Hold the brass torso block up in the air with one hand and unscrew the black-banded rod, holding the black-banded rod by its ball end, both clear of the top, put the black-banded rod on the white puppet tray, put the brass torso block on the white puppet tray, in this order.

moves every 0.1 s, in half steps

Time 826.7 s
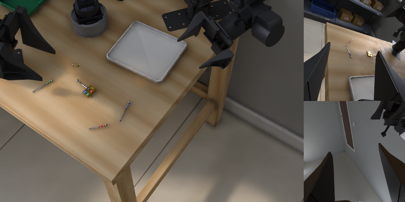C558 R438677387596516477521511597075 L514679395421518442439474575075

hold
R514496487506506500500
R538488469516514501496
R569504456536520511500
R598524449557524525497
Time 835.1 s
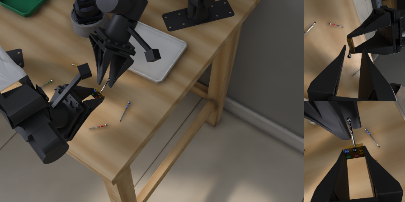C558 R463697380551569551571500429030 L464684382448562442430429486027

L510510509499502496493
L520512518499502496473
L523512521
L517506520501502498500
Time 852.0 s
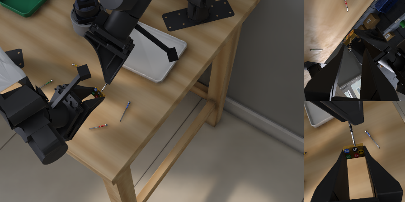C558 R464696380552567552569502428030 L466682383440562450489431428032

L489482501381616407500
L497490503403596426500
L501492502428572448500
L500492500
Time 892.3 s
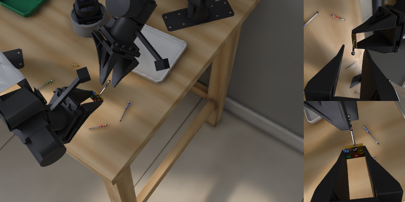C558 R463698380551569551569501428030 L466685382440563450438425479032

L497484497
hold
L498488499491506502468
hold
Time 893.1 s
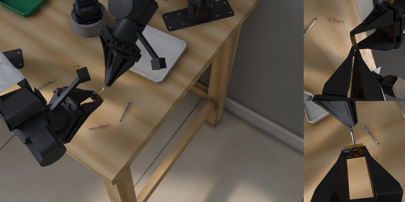C558 R463698380551569551569502428030 L466685382440563450434426487004

L509522513576424553500
L512524516602398573500
L511524518621384585500
L507522519629374594500
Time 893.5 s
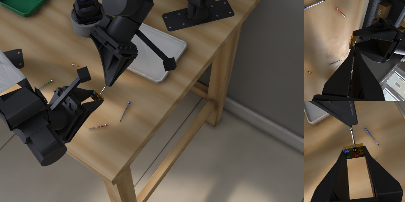C558 R463698380551569551569502428030 L466685382440563450470425441004

L500518521632370597500
L494514521635370602500
L488508521637368602500
L484502518636368604500
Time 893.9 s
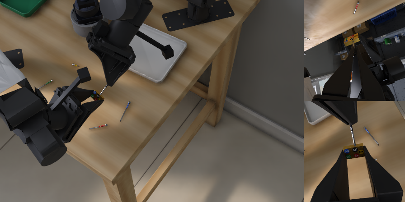C558 R463698380551569551569502428030 L466686382440563450538468413004

L481498515635368608500
L479498508633370609500
L477494502630370611500
L476492497628372610500
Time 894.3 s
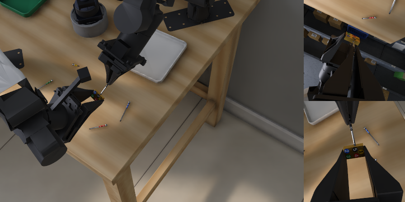C558 R463698380551569551569502428030 L466687383440563450579536450004

L478484491626372612500
L479474488621374612500
L483470487617374613500
L486472485614376610500
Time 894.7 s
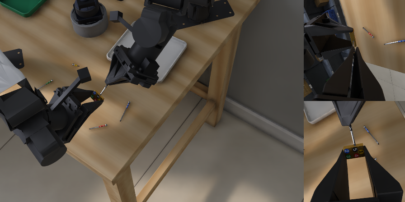C558 R463698380551570551569502428030 L466687383440563451561576524004

L489476486602384600500
L491482489588398586500
L492488491568420566500
L493494496547444545500
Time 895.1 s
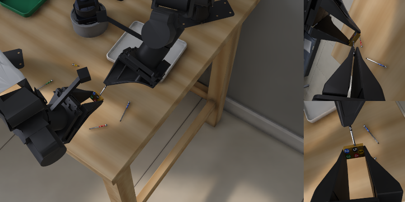C558 R463698380551570551570501428030 L465686383440563450513569571004

L494498498527464529528
L494498498514478517500
hold
L499496498
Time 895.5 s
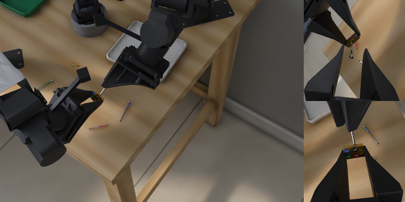C558 R463698380551569551569501428030 L464687383440563450500562578032

L504500501484512489500
L512514510461546464500
L516524515433580437500
L516526515410606416500
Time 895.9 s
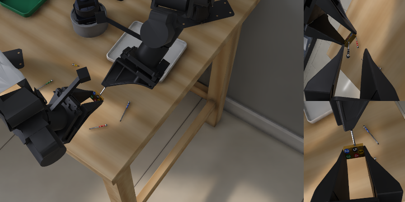C558 R463698380551569551569501428030 L465688384441563450519571568032

L515520504396622401500
L518514495387630394500
L522512490384634391500
L525510486380634388500
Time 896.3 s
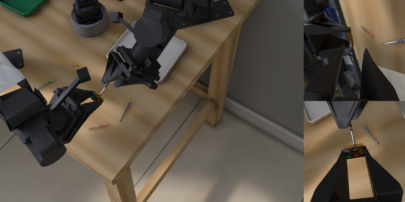C558 R463698380551569551569501428030 L466688383441563450571571506032

L523502484379632388500
L522490481376630389500
L517482478374630390500
L513476477371628392500
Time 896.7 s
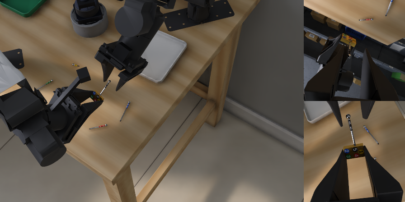C558 R463698380551569551569501428030 L467688382441564450575520437032

L507466475369628393500
L501456475366628394500
L497456480364628394500
L493464488364628394500
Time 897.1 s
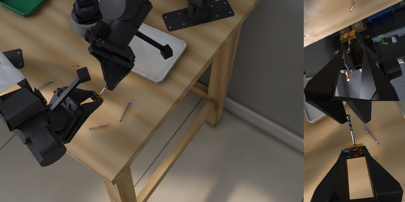C558 R463698380551569551569501428030 L466684381440562449524453415032

L492472493365628392500
L488474499367628393500
L489478501378618404500
L498486501398600422500
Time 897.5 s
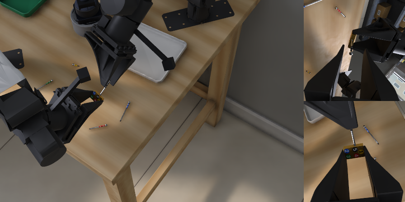C558 R463698380551569551569501428030 L465685382440562450457422454032

L502490501423576444500
L500490500
hold
hold
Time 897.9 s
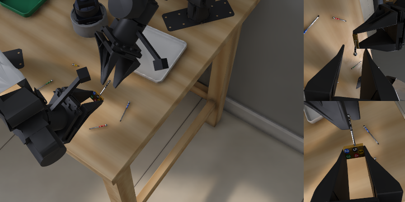C558 R463698380551569551569501428030 L466685382440563450435426485032

L494482498486512498500
hold
hold
L500490500495504503468
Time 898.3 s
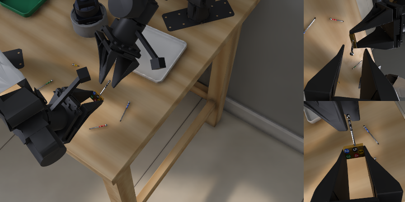C558 R463698380551569551569501428030 L465685382440562450433426489032

hold
hold
hold
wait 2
L501498502513486514500
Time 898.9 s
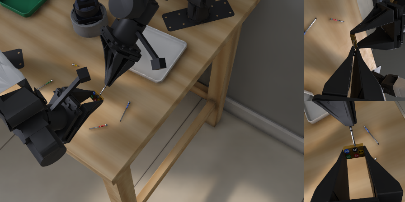C558 R463698380551569551569501428030 L466685382440562450433426488004

L504512507543454531500
L507520510576424555500
L511522514602398573500
L508522515620384587500
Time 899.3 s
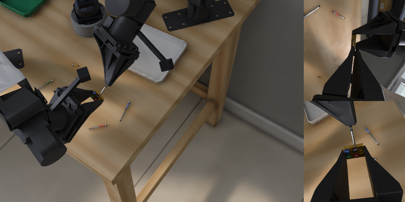C558 R463698380551569551569502428030 L466685382439562450457422456004

L503518518629376594500
L496514520634372599500
L491510522637370602500
L486506519636370604500
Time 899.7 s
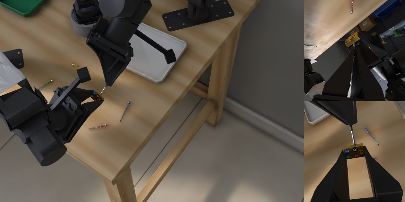C558 R463698380551569551569502428030 L466686382439562450522453415004

L482500518636372604500
L482498513634372606500
L479498508631374609500
L478496504628374610500
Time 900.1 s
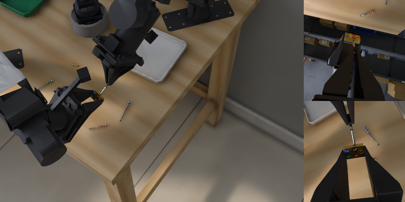C558 R463698380551569551569502428030 L466687382440562450574519435004

L477492500628374610500
L478484496626376612500
L480472490623376615500
L483468487618378616500
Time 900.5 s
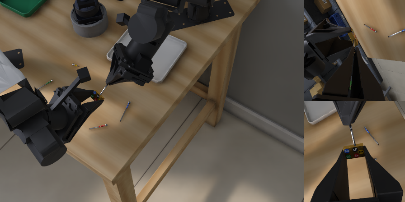C558 R463698380551569551569502428030 L466687383441563450571571504004

L487470486615378613500
L489474488603386603500
L488480490589400586500
L489488495568420568500
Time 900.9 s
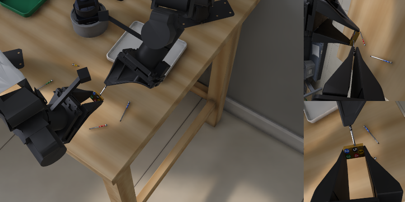C558 R463698380551570551569502428030 L465686383440562450523573564004

L490494499547444547500
L491496502527464529528
hold
hold
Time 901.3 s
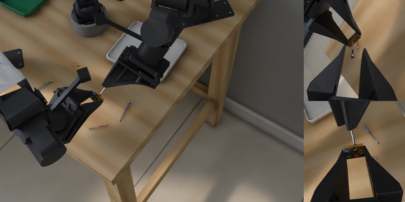C558 R463698380551570551570502428030 L464687383440562450501563577032

L498496499
L504502501486512490500
L512516510461546464500
L516524515433580437500
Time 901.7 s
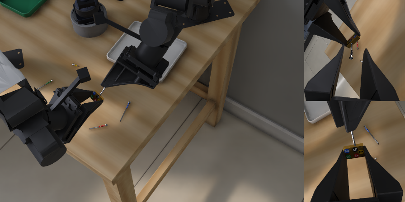C558 R463698380551569551570502428030 L465687384440562449507567574032

L517526513411606414500
L517520505397620401500
L520514497388628397500
L523512492384632391500
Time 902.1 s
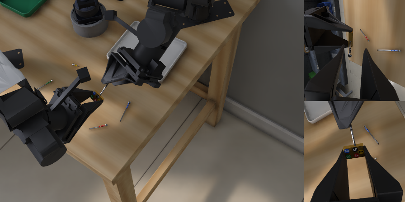C558 R463698380551569551570502428030 L466688384441563450560576525032

L524512488380632388500
L522504488379632388500
L520490483375630387500
L518482480374630388500
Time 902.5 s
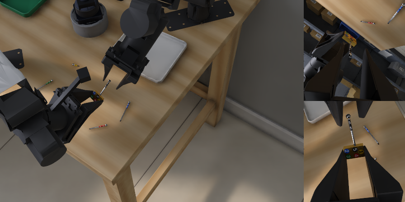C558 R463698380551569551570502428030 L467688383441563450580536451032

L516480480372630388500
L511470478371630392500
L503456476366628394500
L497452480366628396500
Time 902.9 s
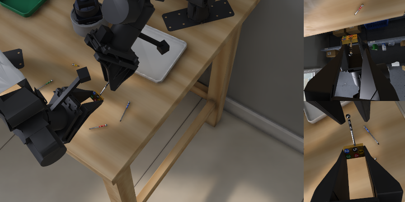C558 R463698380551569551570502428030 L466685382441563449540468414032

L494462486366628394500
L492470493367628393500
L488472497367628393500
L491478502378618404500
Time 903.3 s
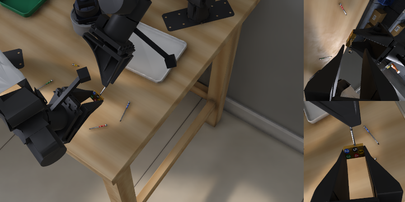C558 R463698380551569551570502428030 L465684382440563450471425441032

L499484504400598423500
L501488502426574445500
L500488500
L497486497468530482500
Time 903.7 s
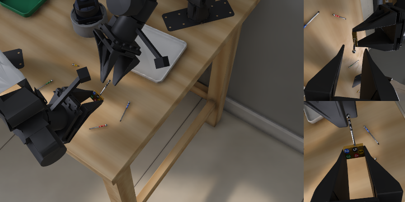C558 R463698380551569551570502428030 L466685383441563450437425480032

hold
hold
L498490499489508501468
hold
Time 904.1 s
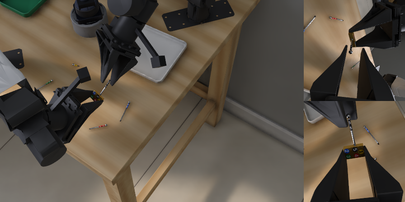C558 R463698380551569551570502428030 L466684383440562450434426487013

hold
L498488501495504503500
L498488501495504503500
hold
L501496504513486514500
L505508510543456531500
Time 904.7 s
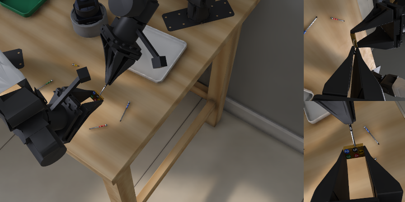C558 R463698380551569551570502428030 L466684383440563450434426486004

L508516515576424553500
L510518515602398571500
L508518517621382585500
L503516518629374594500
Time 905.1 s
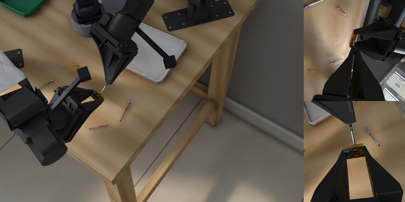C558 R463698380551569551570502428030 L466685383440563451471425440004

L499514518632370599500
L492510521635368602500
L488504519636368604500
L485500516636368606500
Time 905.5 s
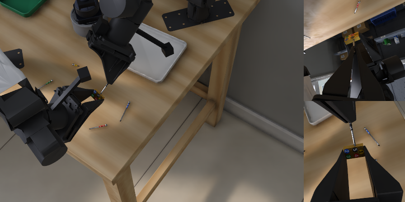C558 R463698380552568552569502428030 L467685383440563451539469413004

L482498513633368607500
L479500508631370607500
L479498502631372609500
L478494496629372608500
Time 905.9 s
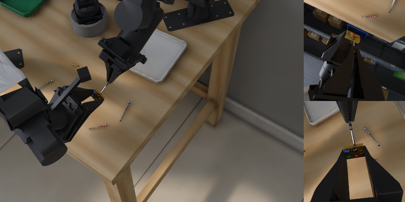C558 R463698380552568552569502428030 L467686383440563450579536451004

L479486492626374612500
L484476491621374612500
L487474488617374613500
L489474486614376610500
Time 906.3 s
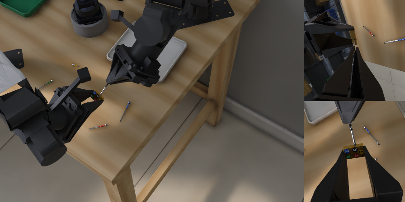C558 R463698380551569551569502428030 L467686383441563450561576524004

L493478490604386601500
L492484493589398586500
L493490496570420566500
L494496500551442548500
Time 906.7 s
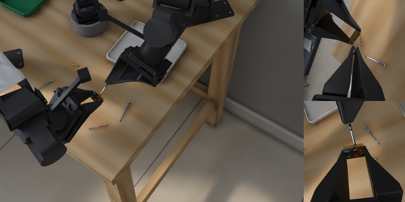C558 R463698380551569551569502428030 L466686383440563450512569571004

L500502506533464528500
L509508519519484512500
L515510527512496501500
L520508533507504496500
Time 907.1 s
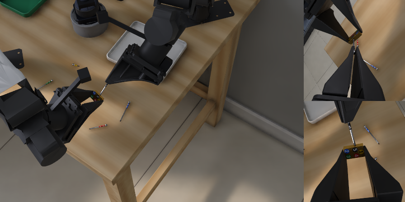C558 R463698380551569551569502428030 L466685384440562450500563578004

L523502534
L522496533506506495500
L521484527502504499500
L517474520498504501500
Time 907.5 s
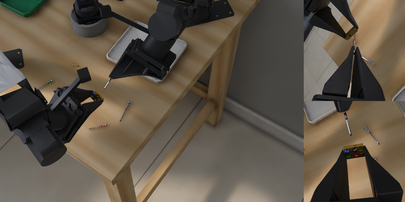C558 R463698380551569551569502428030 L469684386441564450501562578004

L513472514
L507476510
L504482509498504501500
L502486507
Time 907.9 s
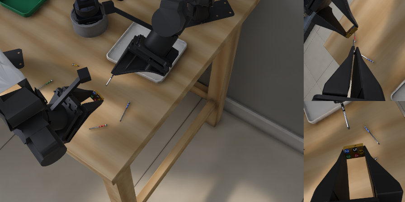C558 R463698380551569551569502428030 L470683387441564450501562578004

hold
hold
L515488519495508490500
L529494536491516474500
L534512556483530445500
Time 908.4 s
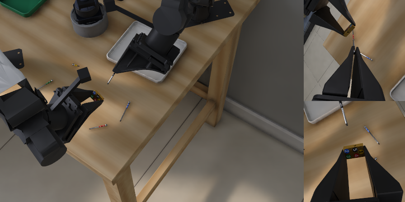C558 R463698380551569551569502428030 L471683389442565452506563577004

L534530568475546416500
L537540580467562392500
L545546588464574381500
L566544596463582377500
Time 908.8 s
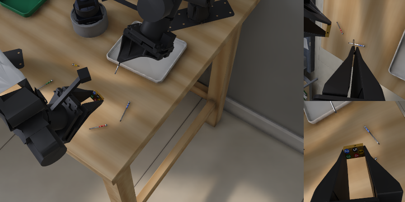C558 R463698380551569551569502428030 L472687400457579455549562562004

L589542597463586375500
L616540596467588376500
L635542595471590377500
L646536584471590385500
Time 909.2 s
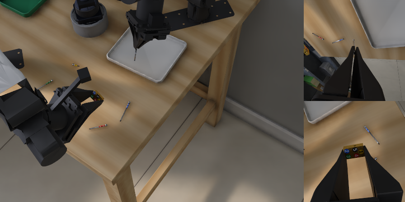C558 R463698380551569551569502428030 L481692414482587455591533526004

L645532573472584396500
L614540552473566421500
L575546528477546450500
L541546510486528471500
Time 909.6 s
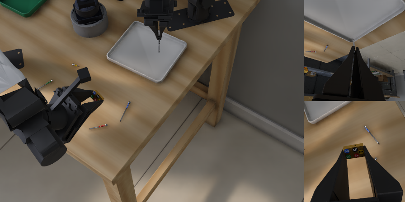C558 R463698380551569551569502428030 L494697422495585448600502494004

L520544502
L506530495494508492500
hold
L496508493
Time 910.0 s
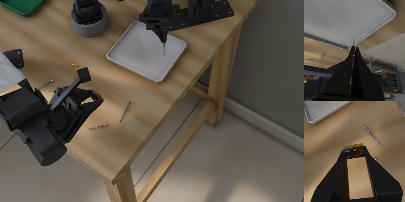C558 R463698380551569551569502428030 L496701423497585448600498491004

hold
L497506495496502499509
L487512494496498501500
L475520493495494503509
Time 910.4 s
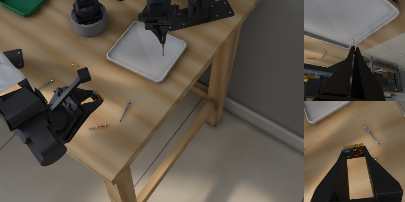C558 R463698380551569551569502428030 L495701422496585447600499490005

L462530495
L454540499
L462540508494494505500
L475536514493494508500
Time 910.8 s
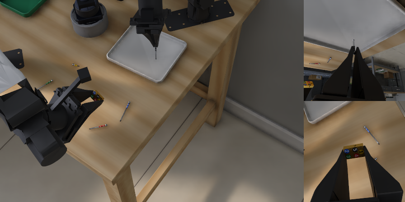C558 R463698380551569551569502428030 L490706424496585447599498490005

L489536518493494508500
L499538518494496507500
L502538513495498503509
L506536508496498499510
